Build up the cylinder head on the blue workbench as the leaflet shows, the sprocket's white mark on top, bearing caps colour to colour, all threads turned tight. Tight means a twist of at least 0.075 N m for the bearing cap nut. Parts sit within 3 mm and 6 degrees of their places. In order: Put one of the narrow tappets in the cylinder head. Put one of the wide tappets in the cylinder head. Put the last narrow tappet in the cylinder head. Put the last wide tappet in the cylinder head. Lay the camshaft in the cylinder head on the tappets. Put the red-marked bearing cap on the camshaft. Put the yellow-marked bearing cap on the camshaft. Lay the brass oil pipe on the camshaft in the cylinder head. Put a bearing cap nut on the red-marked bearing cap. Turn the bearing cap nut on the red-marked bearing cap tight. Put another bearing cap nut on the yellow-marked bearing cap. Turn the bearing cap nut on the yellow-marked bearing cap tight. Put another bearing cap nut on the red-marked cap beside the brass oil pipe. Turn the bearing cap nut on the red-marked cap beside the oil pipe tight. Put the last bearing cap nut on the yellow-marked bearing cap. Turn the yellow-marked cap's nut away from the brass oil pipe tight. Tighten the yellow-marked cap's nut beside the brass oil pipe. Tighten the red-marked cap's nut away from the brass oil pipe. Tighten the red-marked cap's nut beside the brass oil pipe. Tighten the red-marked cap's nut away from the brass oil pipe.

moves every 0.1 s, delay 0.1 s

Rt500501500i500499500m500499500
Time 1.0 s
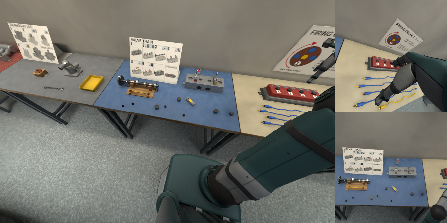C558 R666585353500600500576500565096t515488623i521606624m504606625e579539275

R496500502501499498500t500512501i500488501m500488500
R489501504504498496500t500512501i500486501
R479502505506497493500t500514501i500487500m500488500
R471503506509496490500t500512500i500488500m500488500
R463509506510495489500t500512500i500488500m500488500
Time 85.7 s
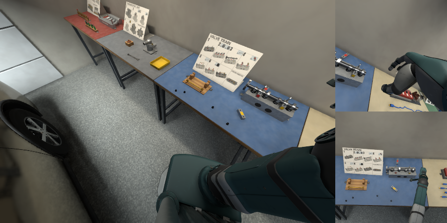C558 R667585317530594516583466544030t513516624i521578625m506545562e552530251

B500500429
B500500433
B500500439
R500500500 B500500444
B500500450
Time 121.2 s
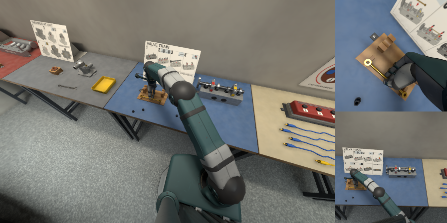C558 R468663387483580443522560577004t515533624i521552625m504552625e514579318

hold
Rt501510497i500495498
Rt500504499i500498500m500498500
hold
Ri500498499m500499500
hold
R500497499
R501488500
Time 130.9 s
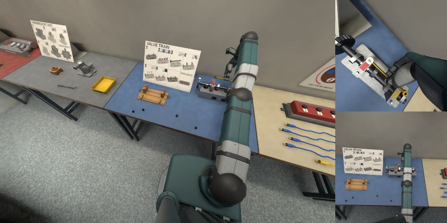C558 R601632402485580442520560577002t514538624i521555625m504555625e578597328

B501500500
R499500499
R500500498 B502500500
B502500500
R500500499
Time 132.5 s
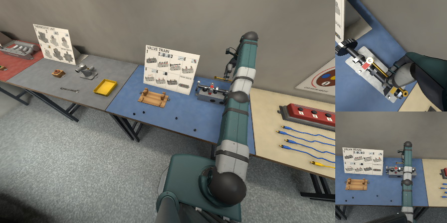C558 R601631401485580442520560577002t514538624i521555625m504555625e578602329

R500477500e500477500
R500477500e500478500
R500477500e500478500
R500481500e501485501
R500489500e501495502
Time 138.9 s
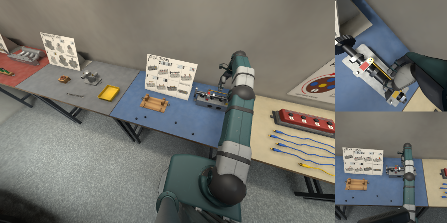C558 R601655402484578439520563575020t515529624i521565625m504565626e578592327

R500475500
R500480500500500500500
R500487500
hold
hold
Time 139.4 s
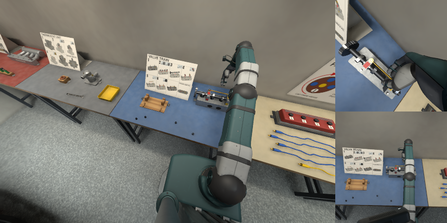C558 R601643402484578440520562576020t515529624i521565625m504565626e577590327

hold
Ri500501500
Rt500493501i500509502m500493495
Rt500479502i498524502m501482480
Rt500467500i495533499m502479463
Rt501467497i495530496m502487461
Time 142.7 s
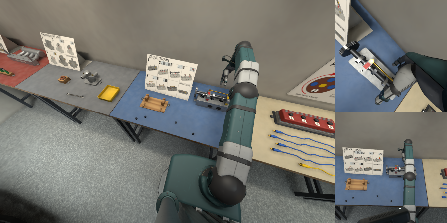C558 R599643402485580442520560577068t515490624i515603624m506544574e576587325

R486506502514500495500t500506500
R488507501516500495500t500504500i500496500
R489507500518500495500t500504500i500496500
R489507499518501495500t500505500
R490508499518501495500i500497500
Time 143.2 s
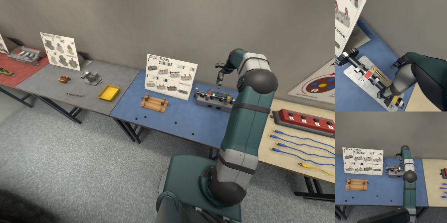C558 R593647404493594465523535591052t515500625i515591626m506544574e570564315

R491510499518501496500t500504500i500497500
R491511499517500496500t500505500i500497500
R492511500514500497500i500497500
R493512500512500498500t500504500i500496500
R495514500508500499500t500504500
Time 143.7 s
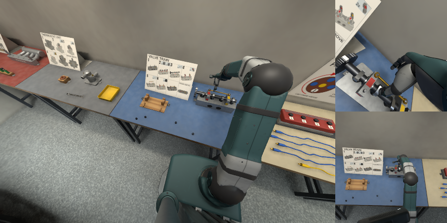C558 R589653405499600494526506596044t515507624i515587626m506544574e566553307

R497515500505500499500t500504500i500496500
R498511500t500504500i500496500
R499505500t500504500i500496500
Rt500504500i500496500
Rt500503500i500495500
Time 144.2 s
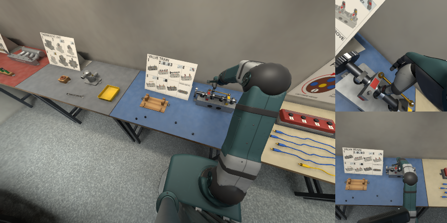C558 R587658405500600500526500597035t515512624i515581626m506544574e565554307

Rt500503500i500495500
Rt500504500i500494500
Rt500504500i500494500
Rt500504500i500494500
Rt500504500i500494500
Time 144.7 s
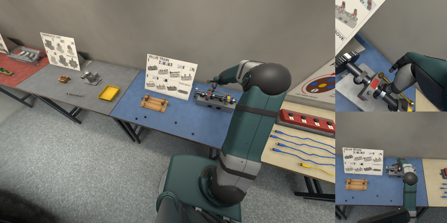C558 R587658405500600500526500597026t515518624i515573626m506544574e565554307

Rt500504500i500494500
Rt500504500i500493500
Rt500505500i500493500
R500501500t500505500i500493500
R500503501t500505500i501493500
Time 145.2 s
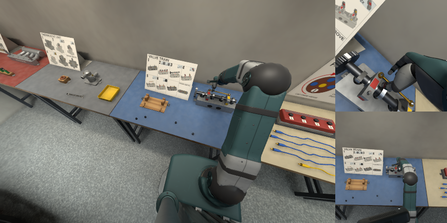C558 R587658405500600500526500597015t515524625i515563626m506544574e565554307

R500505501t500505500i501493500
R501506501t500505500i501493500
R501506501t500505500i501493499
R500506501t500505500
R500506501t500506500i500497499
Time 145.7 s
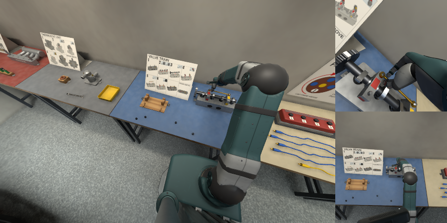C558 R588661405500600500526500597002t515531625i517553626m506544574e566555308

R500506500t500506500i499500500
R500507499t500504500
R500506499t500505498i501494498m500500499
Rt500507497i501491497m500500497
Rt501509497i502489496
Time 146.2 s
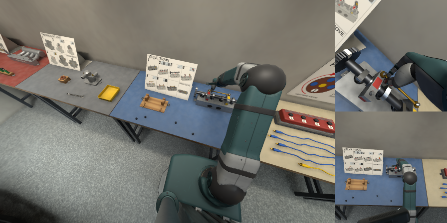C558 R588663406500600500526500597000t515535625i516553626m506544574e566556310

Rt501510497i502488496m500500497
Rt501511497i502488496m500500497
R500500500t501512496i503487495m500500497
Rt501513496i503486495m500500497
Rt501514495i502485494m500500497
Rt501516495i501484493m500500497
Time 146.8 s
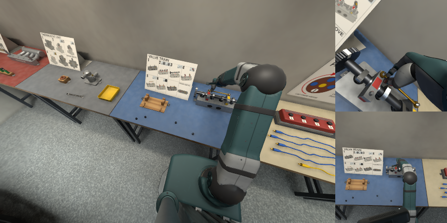C558 R588663406500600500526500597000t516535624i519552626m506544568e566556309

hold
Rt501517494i503483493m500500497
hold
R500500500
Rm500501499
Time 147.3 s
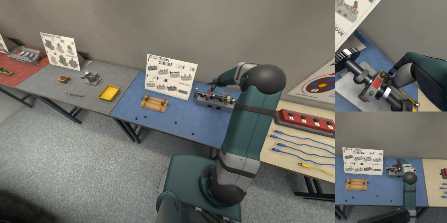C558 R588663406500600500526500597000t516536624i518552626m506544564e566556309

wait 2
Rt501513496i501486494
Rt500505499i500495498
Rt500499500i500501500
Rt500497500i501503500
Rt500496500i500504500
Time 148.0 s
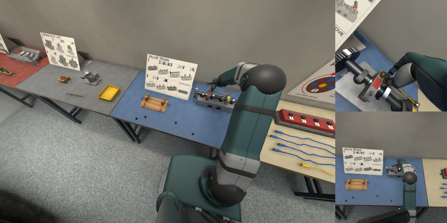C558 R588663406500600500526500597000t516534625i518553626m506545563e566556309

Rt500487499i499517499m500499505
Rt499491499i498516499m500498507
Rt499496500i498510500m500500505
Ri498502500m500500506
Rt500502500i499499500m500500505
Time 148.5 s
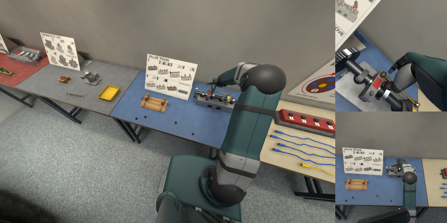C558 R588663406500600500526500597017t515524624i516569625m506544569e566556309

R500499500m500499503
R500491500t500501500i500499500m500500502
R498481498
R489477491504499499500m500501501
R479479482508497498500
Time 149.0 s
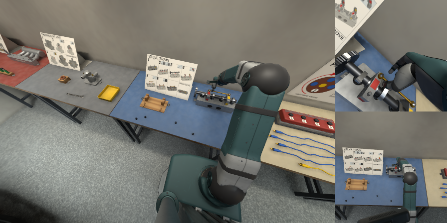C558 R587658405500600501526499597014t515526624i515568625m506543574e565554307

R473488477512496497500
R471497475516496496500
R468504473517495497500
R464506470515494497500
R460508468509493499500
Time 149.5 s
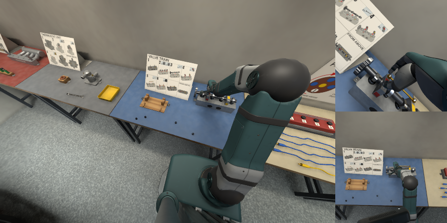C558 R572654393505596526517473595014t515526624i515568625m506544574e559544296

R457510467503492500500
R456513467500492501500
R456514466499491501500
R456515467498490500500
R456516468498490500500
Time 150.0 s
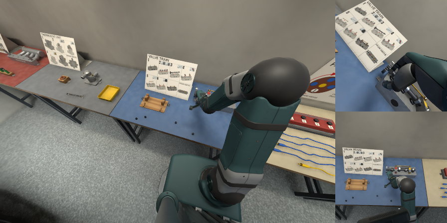C558 R551660375501595532503468595014t515526624i515568625m506544574e552541292

R456517468498490501500
R456519468498489501500
R458520470494489500500
R462520473488490499500
R467520478485491498500
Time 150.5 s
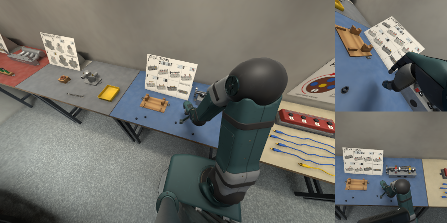C558 R530670359496597525485474596014t515526624i515568625m506544574e544542293

R471519482484492497500
R476520485486493497500
R480522487489494498500
R486522492493496499500
R492519496496498499500
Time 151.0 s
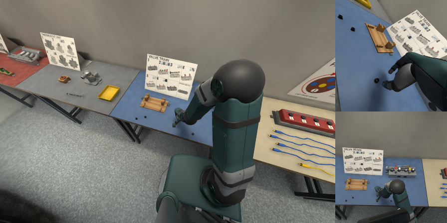C558 R517681349500600502472498596014t515526624i515568625m506544574e537544295

R496512498
hold
hold
hold
R500505501
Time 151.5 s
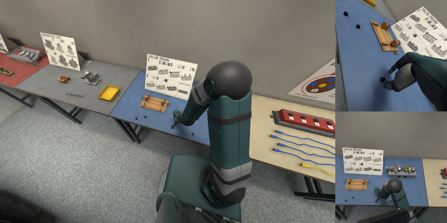C558 R516685349500600500471500596014t515526624i515568625m506544574e535548300

R500511502
R500514501
R500514501
R500511500
R500508500
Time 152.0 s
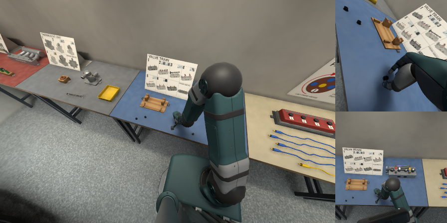C558 R516691349500600500471500596014t515526624i515568625m506544574e533552304

R500504500
hold
hold
Rt500505500i500495500
hold
Rt500505500i500495500
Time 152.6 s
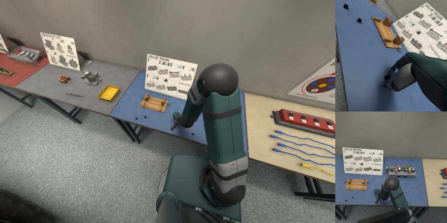C558 R516692349500600500471500596011t515529624i515566626m506544574e533553306

Rt500504500i500495500
Rt500504500i500495500
Rt500504500i501494500
Rt500504500i501494500
Rt500502499i500497499
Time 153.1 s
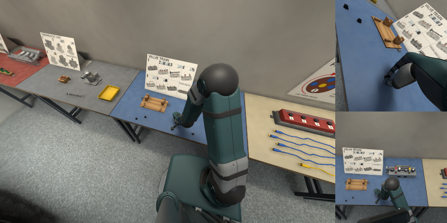C558 R516692349500600500471500596003t515534625i516560626m506544574e533553306

Rt500505498i501494497m500500499
Rt501509497i502490496m500500497
Rt501511497
Ri501491497m500500497
Rm500500497
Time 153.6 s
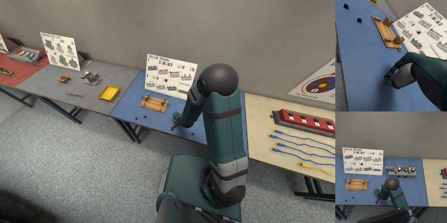C558 R516692349500600500471500596001t516535624i517558625m506544572e533553306

Rm500500497
Rm500500497
R501498500
R502490501501501501500m500500497
R506480503502502501500
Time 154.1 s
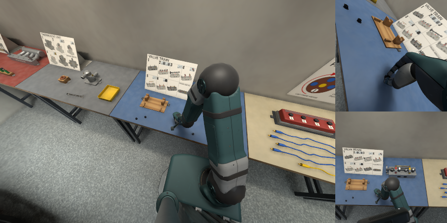C558 R516692349500600500471500596001t516535624i516558625m506544568e533553306

R514475508506504502500
R521475512511506503500m500500497
R525478514514507503500
R527479516516508503500
R531478519514509502500
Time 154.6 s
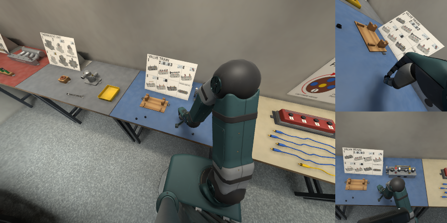C558 R525679355496598517481483597001t516535624i516558625m506544564e539547300

R536477522511510501500
R539477525507510500500
R540476527503510500500
R541477527501510500500
R543477527501510500500
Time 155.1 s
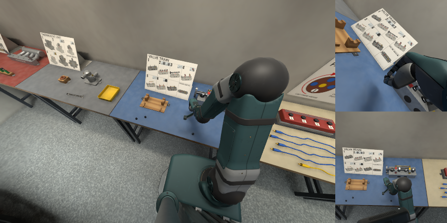C558 R543667368499595531498469595001t516535624i516558625m506544563e548543296

R543478528501509499500
R543479528499509499500
R540482527493508500500
R537484526487507502500
R533487524485506502500
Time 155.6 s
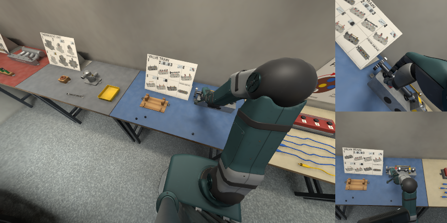C558 R564657383503597525514475596001t516535624i516558625m506544563e555541292

R530490521485505502500
R529494519487505502500
R526498517490504502500
R518506511494503501500
R510511505
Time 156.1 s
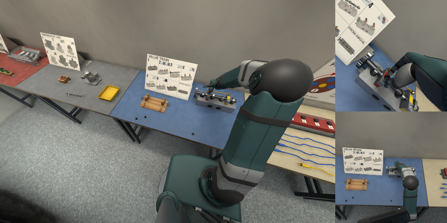C558 R578653392500600502523498597001t516535624i516558625m506544563e560544296

R504509501
hold
hold
hold
R500501501499500500500
R500502501499499500500
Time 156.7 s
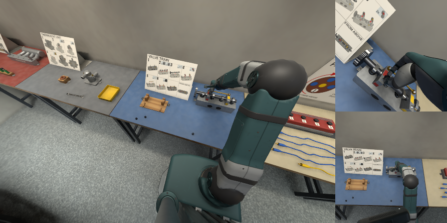C558 R580657393500600501523499597001t516535624i516558625m506544563e561546299

R499503501
R499504501
R500505500
R500505500
R500506499
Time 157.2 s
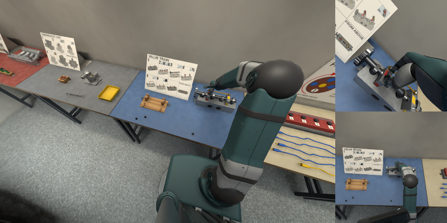C558 R579658393500600500522500597001t516535624i516558625m506544563e562547300

R500506500
R500506500
R500504500
R500502500
hold
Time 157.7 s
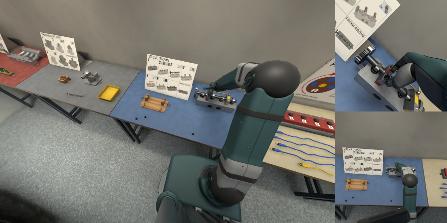C558 R579661393500600500522500597001t516535624i516558625m506544563e562549302

hold
Rt501505498i501495498m500500501
Rt500496500i500504500m500500502
Rt499495500i501505500m500500503
Rt495497500i505503500m500500503
Rt491501500i509499500
Rt489505500i510496500m500500502
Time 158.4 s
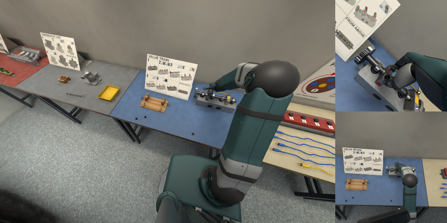C558 R579661393500600500522500597007t514531624i518562625m506544566e562549302

Rt492506500i506494500
Rt500508500i501493499m500500502
Rt506510499i496490498
Rt510511498i495489497
Rt510507499i496493498
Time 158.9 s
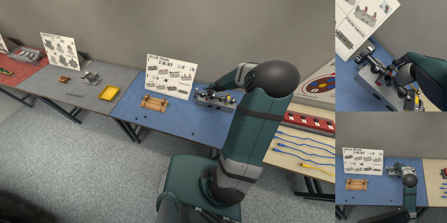C558 R579661393500600500522500597000t505538624i526554624m506544569e562549302

Rt510507499
Rt510507498i497493497m500500501
Rt510509497i497493496
Ri496492496
Rt510510496
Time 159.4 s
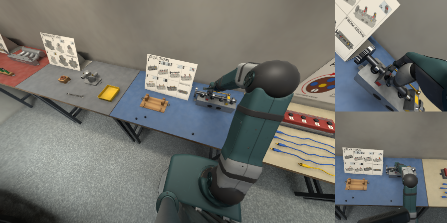C558 R579661393500600500522500597000t509537625i523555625m506544570e562549302

Rt509511496i496491496
hold
Rt507513496
Rt503500499i500502500
Rt502496499i499505500
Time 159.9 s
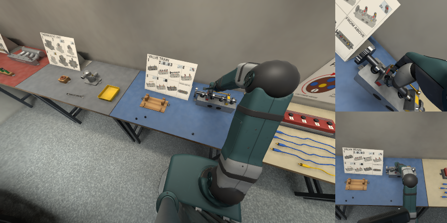C558 R579661393500600500522500597001t514535625i516558625m506544570e562549302

Rt502496500
Rt497497500i502503500
Rt492500500i507500500
Rt489504500i511497500
Rt490506500i510495500
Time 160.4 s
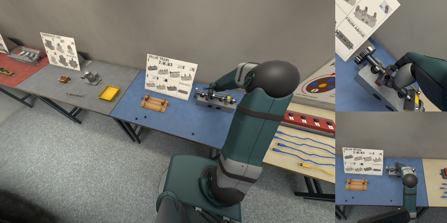C558 R579661393500600500522500597007t513531624i518562625m506544570e562549302

Rt496507500i504494500
Rt504509499i498491498
Rt508511498i494488497
Rt510508499i495492498
R500500500t510507499
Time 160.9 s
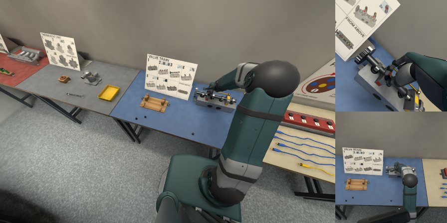C558 R579661393500600500522500597000t506539624i525553624m506544570e562549302

hold
Rt509509498i497493497
Rt509509497i496492496
Rt510510496
Ri497491496
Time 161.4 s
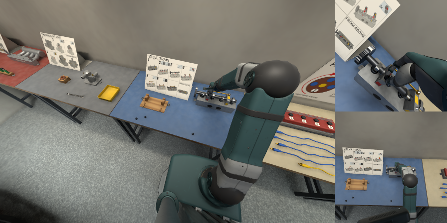C558 R579661393500600500522500597000t509537625i521556626m506544570e562549302

Ri498490496
Rt507512496
Rt503500500i499501500
Rt503497500i500503500
Rt502496500i499505500
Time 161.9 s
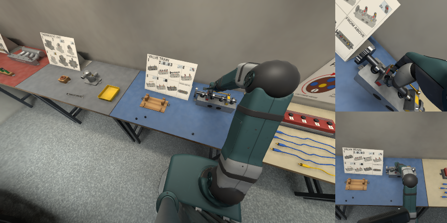C558 R579661393500600500522500597002t515535625i516558625m506544570e562549302

Rt499497499i500503499
Rt494499500i505502500
Rt490502500i510498500
Rt489505500i511495500
Rt493506500i506494500
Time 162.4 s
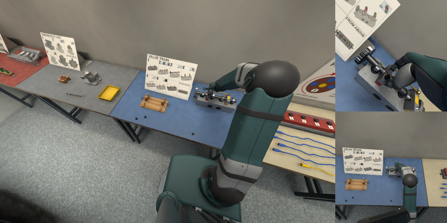C558 R579661393500600500522500597007t511531625i521562625m506544570e562549302

Rt500508499i500492499
Rt507511498i495489497
Rt509511498i495489497
Rt510507499i497493498
Ri497494498
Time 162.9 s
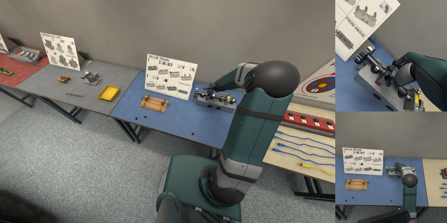C558 R579661393500600500522500597000t506539624i524554625m506544570e562549302

Rt510507498i497493497
Rt510508497i496493496
Rt510509497i496492496
Ri496491496
Rt509511496i497490496
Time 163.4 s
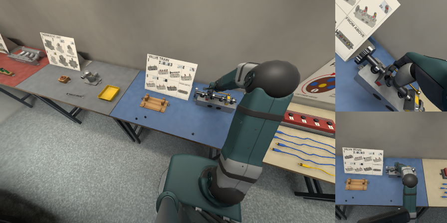C558 R579661393500600500522500597000t510536625i521556625m506544570e562549302

Rt508512496
hold
Rt503499500i500502500
Rt502496499i500505500
Rt500496500
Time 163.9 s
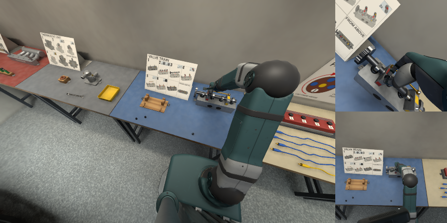C558 R579661393500600500522500597002t516534625i516558625m506544570e562549302

Rt496497500i503503500
Rt491501500i508500500
Rt488504500i510496500
Rt491506500i508494500
Rt498507499i503493499
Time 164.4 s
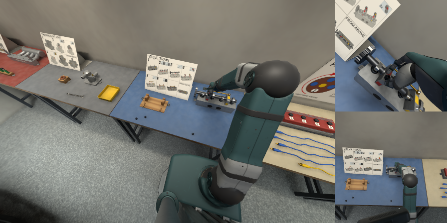C558 R579661393500600500522500597005t508532625i524561625m506544570e562549302

Rt505510499i497490498
Rt509512498i495489497
Rt510507499i496493498
hold
Ri496493497
